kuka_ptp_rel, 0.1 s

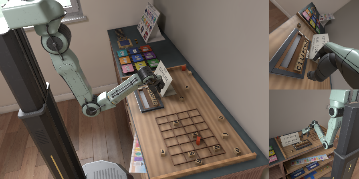R joints 4 4 117 33 -93 -73, 541 80 933, 30 -8 -95, 29 96 1, 31, tips 20 21 149, 20 91 150, 8 52 90, -13 48 79. Torso joints 704. Base. Camera 280 -1024 1802, 9 81 -58, 98 -19 -12

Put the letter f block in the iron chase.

PTP_REL {A1 0.92, A2 3.84, A3 -5.17, A4 1.86, A5 -2.60, A6 -4.29}
